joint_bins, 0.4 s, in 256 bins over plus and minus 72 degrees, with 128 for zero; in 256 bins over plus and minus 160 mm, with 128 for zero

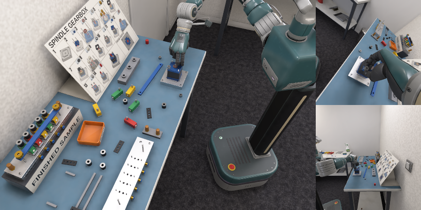R joints 135 65 -133 119 -61 46 159, 453 -156 105, -2 1 -100, 49 87 0, 7, tips 14 36 124, 24 59 125, 6 56 124, -10 43 56, -22 42 51. Torso joints 602. Base. Camera 713 699 915, -11 -60 -79, -99 17 0

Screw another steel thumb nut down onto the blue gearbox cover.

130 128 127 130 124 127 135 0 128 124 130 128 129 128 128 129 128 128 128 128 128 128 128 128 128 128 128
